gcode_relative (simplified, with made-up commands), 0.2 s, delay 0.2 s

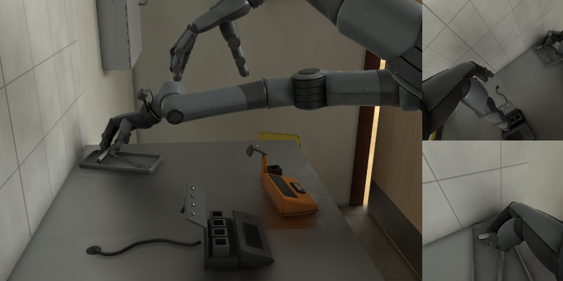R 857 -412 36, 48 45 -76, 69 -72 1, 7, tips 16 33 124, 24 56 125, 6 55 125, -14 43 56. L 597 -91 311, 0 0 -100, -100 0 0, 96, tips 17 13 122, 29 -106 123, 6 -107 125, -18 -107 121. Camera 635 720 481, -4 -94 -35, -100 5 -1

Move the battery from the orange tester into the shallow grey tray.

T1 G91 G1 X0.0 Y0.0 Z0.0 A0.0 B0.0 C0.0 S0.0
